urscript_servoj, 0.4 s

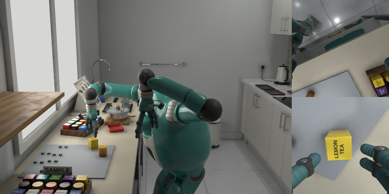R joints 95 63 -62 116 -84 95 -28, 424 -149 103, -1 0 -100, 23 -97 0, 58, tips 0 -38 146, 12 37 147, -12 37 147. L joints 127 117 -72 130 -53 110 88, 267 360 272, -1 0 -100, 76 65 0, 126, tips 0 75 145, 12 -74 147, -12 -74 147. Torso joints 442. Base. Camera 697 1594 722, -32 -92 -23, -95 33 0
servoj([1.6623, 1.0967, -1.0844, 2.0327, -1.4651, 1.6634, -0.4925]) # right
rq_move(139) # right
set_thumb([0.000, -0.038, 0.146]) # right
set_index([0.012, 0.037, 0.147]) # right
set_middle([-0.012, 0.037, 0.147]) # right
servoj([2.2186, 2.0353, -1.2520, 2.2609, -0.9240, 1.9114, 1.5301]) # left
rq_move(0) # left
set_thumb([0.000, 0.075, 0.145]) # left
set_index([0.012, -0.074, 0.147]) # left
set_middle([-0.012, -0.074, 0.147]) # left
set_torso([0.442])
set_base([0.000, 0.000, 0.0000])

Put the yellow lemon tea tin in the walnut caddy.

servoj([1.6615, 1.0884, -1.0878, 2.0305, -1.4702, 1.6617, -0.4791]) # right
rq_move(138) # right
set_middle([-0.012, 0.036, 0.147]) # right
set_base([0.000, 0.000, -0.0002])
